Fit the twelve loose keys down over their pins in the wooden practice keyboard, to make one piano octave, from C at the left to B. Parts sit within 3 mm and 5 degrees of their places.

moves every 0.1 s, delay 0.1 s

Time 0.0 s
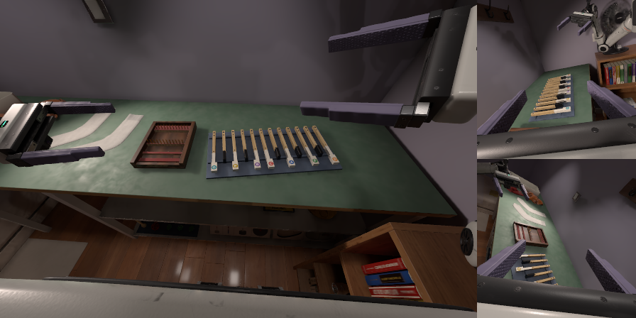C550 R532531323424531557542457580128e612576263 L422560322596512526524514404128e378582239 E503550

hold
B500500502
B500500507
B501500514
B501500521
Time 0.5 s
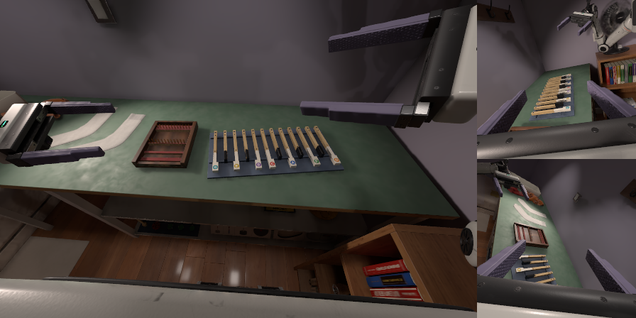C550 R532531323424531557542457580128e612576263 L422560322596512526524514404128e378582240 E503550

B502500527
R499500500 L499500499 B502500533
B502500540
B502500546
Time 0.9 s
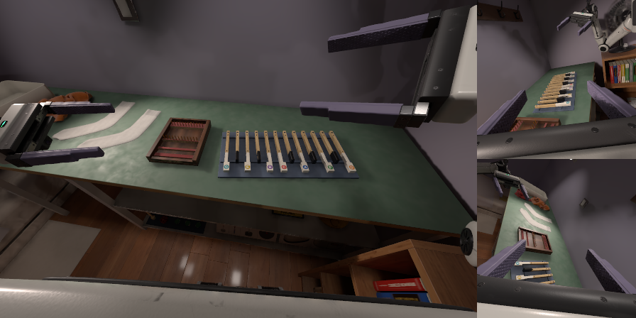C550 R532531323424531557542457580128e613576262 L422560322596512526524514404128e378582241 E503550

B503500551
B504500556
B504500561
B504501565
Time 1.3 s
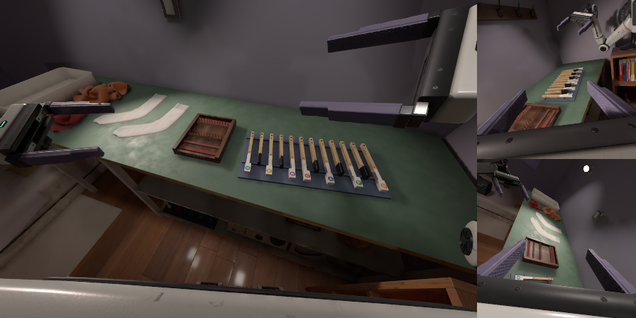C550 R532531323424531557542457580128e613576261 L422560322596512526524514404128e378582241 E503550

R499500500 B504501569
R499500500 L499500500 B504500573
B504500576
B504500578
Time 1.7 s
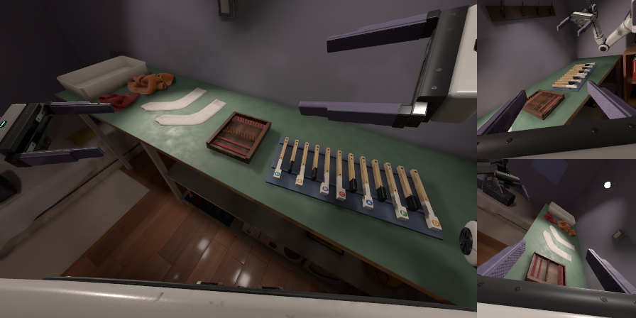C550 R532531323424531557542457580128e613576260 L422560322596512526524514404128e378582242 E503550

B504500580
B505500581
B505501582
B505501582
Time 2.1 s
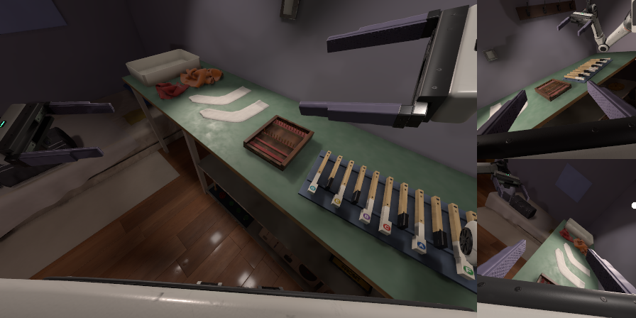C550 R532531323424531557542457580128e613576260 L422560322596512526524514404128e378582242 E503550

L500500499500500500500 B504500581
B504500580
B504500579
B505501576
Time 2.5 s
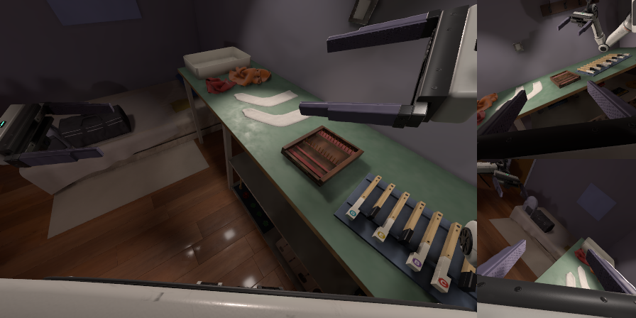C550 R532531323424531557542457580128e613576260 L422560322596512526525514404128e378582242 E503550

B505501573
B504500571
B503500567
B503500562
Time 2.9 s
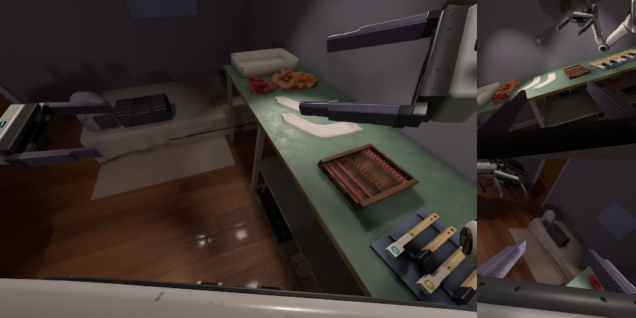C550 R532531323424531556542457580128e613576260 L422560322596512526525514404128e378582241 E503550

B503500558
L501500501 B503500553
B503500548
B503500542
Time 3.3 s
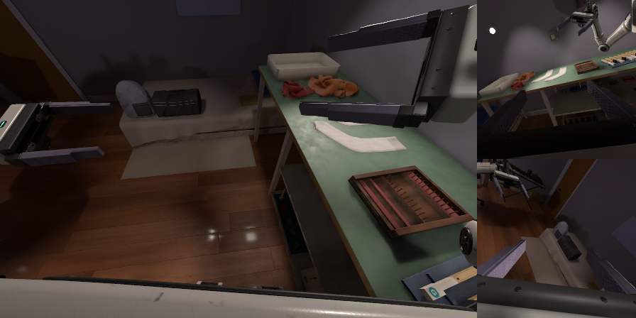C550 R532531323424531557542457580128e613576261 L422560322596512526525514404128e378582241 E503550

R501500500 B502500536
B502500529
B501500522
B501500516
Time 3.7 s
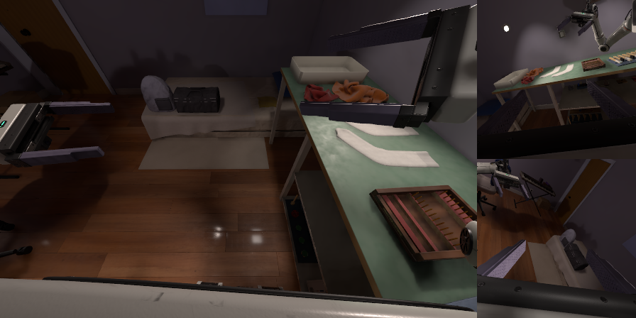C550 R532531323424531557542457580128e612576263 L422560322596512526525514404128e378582240 E503550

R501500499 L501500501 B500500510
B502500503
L501500500 B510500500
B523500500
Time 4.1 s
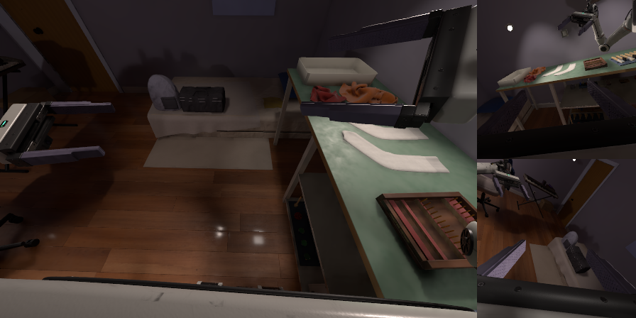C550 R532531323424531557542457580128e612576263 L422560323596512526524514404128e378582239 E503550

B537500500
B549500500
B556500500
B558500500
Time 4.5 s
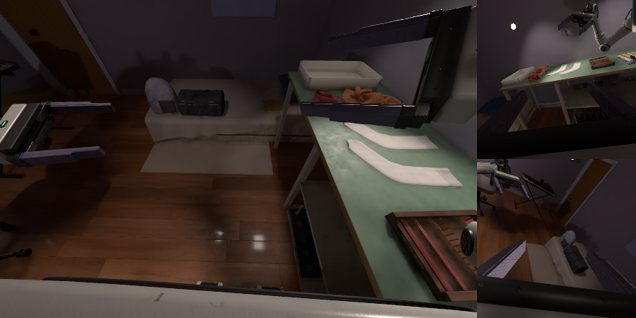C550 R532531323424531557542457580128e612576260 L422560322596512526525514404128e378582236 E503550

B557500500
B552500500
B543500500
B532500500
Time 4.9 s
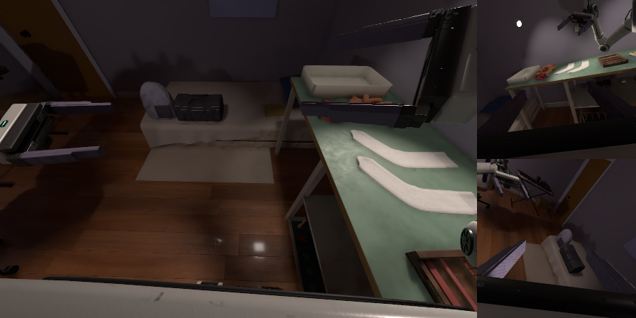C550 R532531322424531557542457580128e612576260 L422560322596512526524514404128e378582236 E503550

B518500500
B505500499
B499500495
B500500488
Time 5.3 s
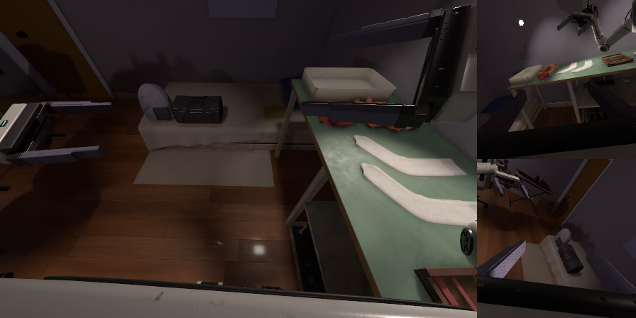C550 R532531323423531556542457580128e612576264 L422560322596512526524514404128e378582239 E503550

B501500480
R501501502 B502500472
B503500465
L501500500 B504500459
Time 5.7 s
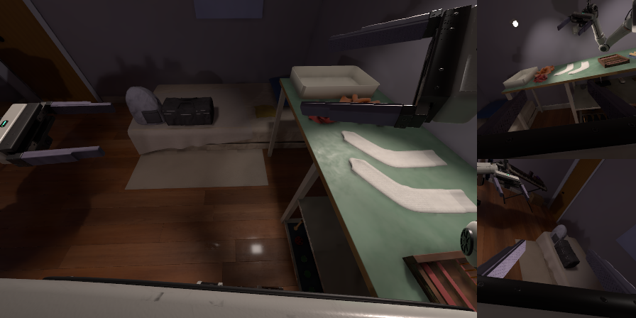C550 R532531323424531557542457580128e611576265 L422560322596512526524514404128e377582237 E503550

B504500453
R501500500 B503500447
B503500442
B504500437
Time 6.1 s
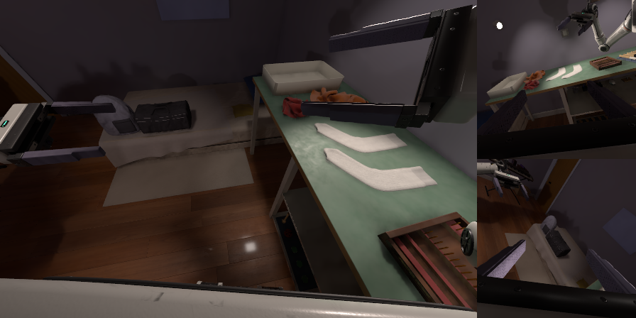C550 R532531323424531557542457580128e611576266 L422560322596512526524514404128e377582236 E503550

R500500500 L500500501 B505500432
B505500428
B504499426
L501500500500500500500 B504499423
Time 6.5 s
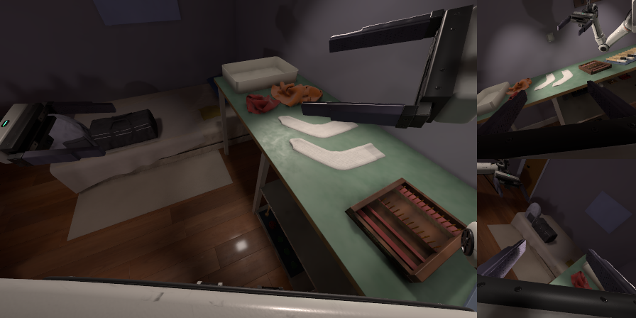C550 R533531323424531557542457580128e611576266 L423560323596512526524514404128e377582235 E503550

B505500421
B505500419
L499500500500500500500 B505500419
B505499419
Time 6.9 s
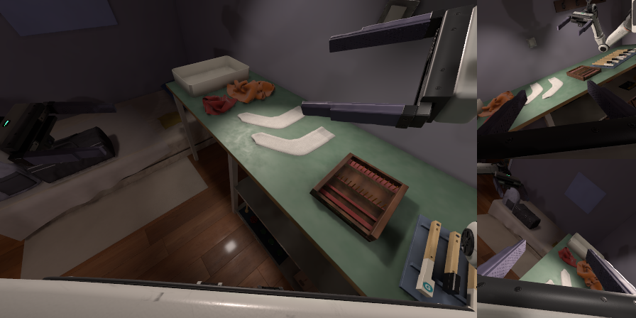C550 R533531322424531557542457580128e611576266 L423560323596512525524513404128e377582235 E503550

B505499420
B505500421
B505500424
B505500426
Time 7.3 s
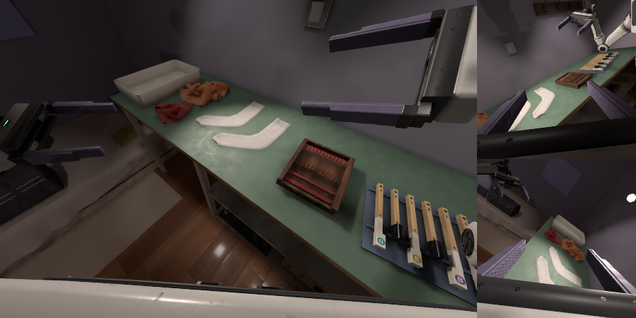C550 R532531323424531557542457580128e610576266 L423560323596512525523514404128e377582236 E503550

B504500430
B504500434
B504500438
B504500443
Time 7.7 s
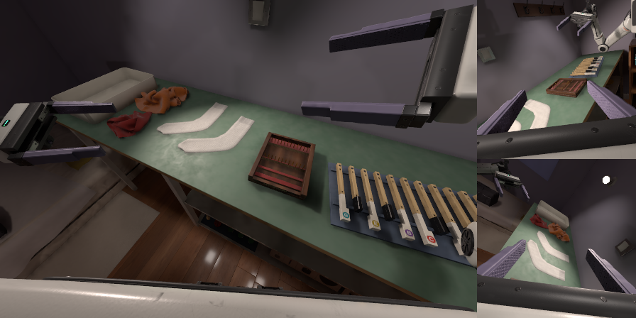C550 R532531323424531557542457580128e611576266 L423560323596512525524514404128e377582236 E503550

B503499448
B503499454
L499500499 B503500461
B502500468
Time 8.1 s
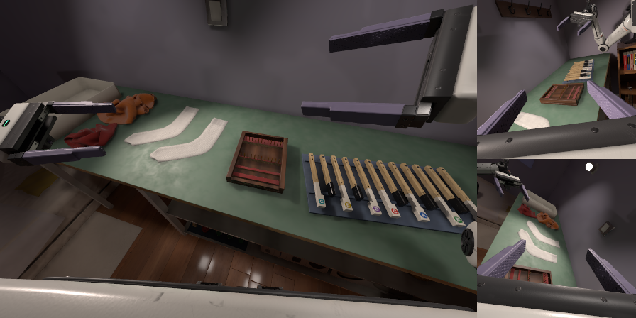C550 R532531323424531557542457580128e611576265 L423560323596512525524514404128e377582238 E503550

B501500475
R499500500 B501500482
L499499500 B501500489
L499500500
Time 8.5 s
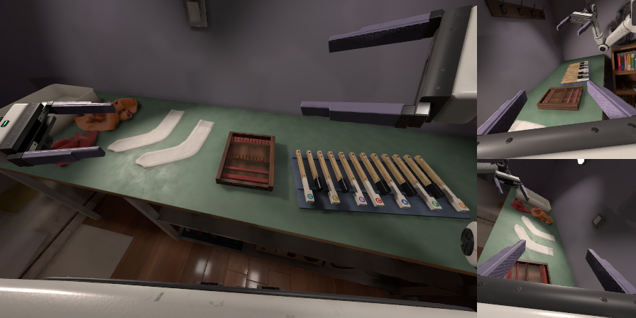C550 R532531323424531557542457580128e612576264 L422560322596512525524514404128e377582239 E503550

hold
hold
hold
hold
E490500
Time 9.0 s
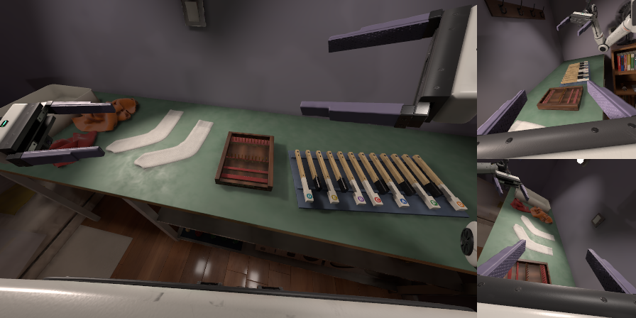C550 R532531323424531557542457580128e612576263 L422560322596512526524514404128e378582239 E503550

E464500
E432500
E408499
E403499
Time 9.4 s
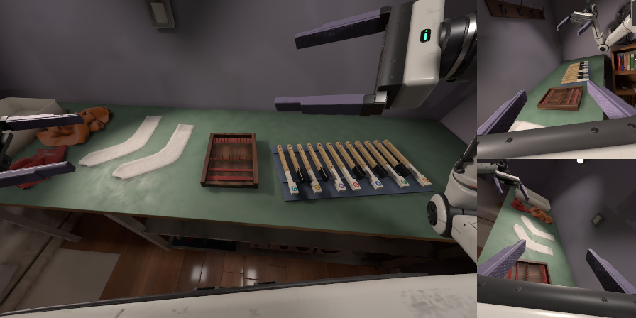C550 R515531327415531542527457586128e604576283 L407560307590512542541514410128e378582217 E493550

E418499
E449500
hold
hold
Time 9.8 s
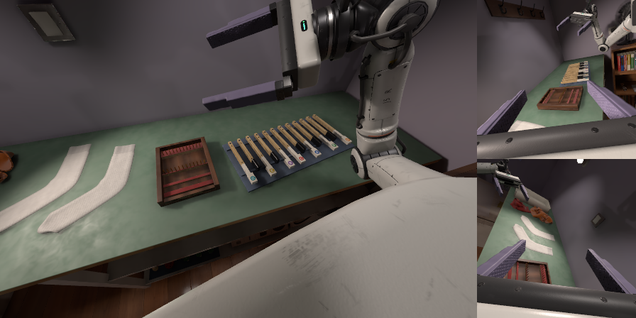C550 R483531327406531512497457590128e581576314 L387560273571512569568514428128e389582178 E474550

hold
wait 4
R499501500
R498503501499500498500
R496505502498501497500e503492504
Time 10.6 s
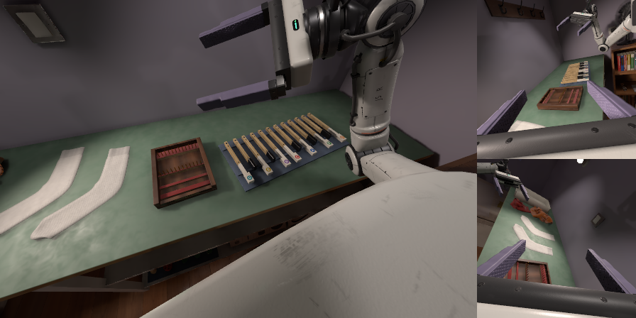C550 R481531327405531510496457590128e580576316 L386560271570512570569514429128e390582177 E473550

R495507503497502496500e507488504
R494511504495503494500e507486505
R493514507494504493500e508483506
R494518510494505492500e510481506
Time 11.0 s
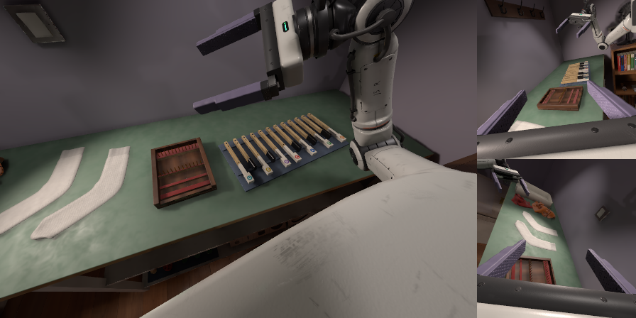C550 R479534328408538511495462592128e582572318 L386560271570512570569514429128e390582177 E473550

R497521513493507491500e511479505
R500524516492509490500e513476504
R504527520491511490500e514473503
R509530526491513490500e515473501
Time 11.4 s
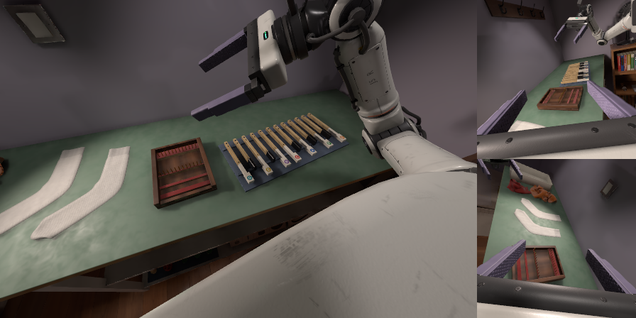C550 R477544333416552515501472596128e587562320 L386560271570512570569514429128e390582177 E473550

R515531530491516490500e518474498
R522532532491518490500e518474496
R529533535491520491500e517476494
R535532537491521492500e518478492
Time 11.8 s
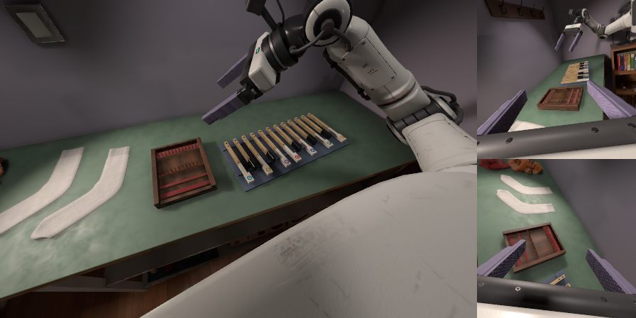C550 R483558346431567525520485597128e594551320 L386560271570512570569514429128e390582177 E473550

R541530536492522493500e518479490
R545528535493523494500e519481488
R548527532493523495500e519483487
R550526528493523496500e517486487
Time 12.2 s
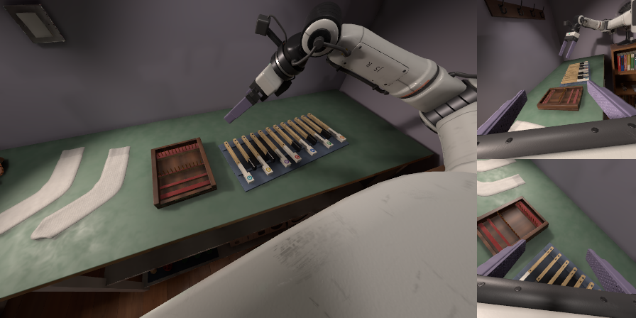C550 R501572363449578537551493586128e603542315 L386560271570512570569514429128e390582177 E473550

R550524525494522497500e515492487
R547521520495519498500e514494487
R543519515496517498500e513495488
R538516512496515499500e511496490
